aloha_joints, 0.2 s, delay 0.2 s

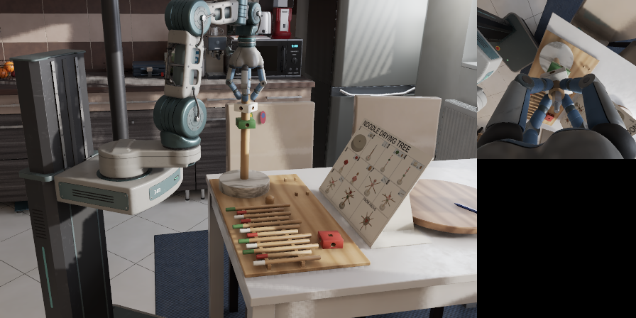R joints -23 -53 2 95 -4 83 65, 273 391 1099, 0 0 -100, 97 26 0, 25, tips 0 -22 157, 22 0 157, 0 22 157, -22 0 157. Torso joints 582. Base. Camera 816 -1087 1439, -34 88 -34, 93 36 1
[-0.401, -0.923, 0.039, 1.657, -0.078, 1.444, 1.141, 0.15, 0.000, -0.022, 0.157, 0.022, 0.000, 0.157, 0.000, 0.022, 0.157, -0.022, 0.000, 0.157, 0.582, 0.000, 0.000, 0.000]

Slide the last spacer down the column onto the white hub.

[-0.401, -0.922, 0.039, 1.657, -0.079, 1.444, 1.141, 0.39, 0.000, -0.042, 0.157, 0.042, 0.000, 0.157, 0.000, 0.043, 0.157, -0.042, 0.000, 0.157, 0.582, 0.000, 0.000, 0.000]
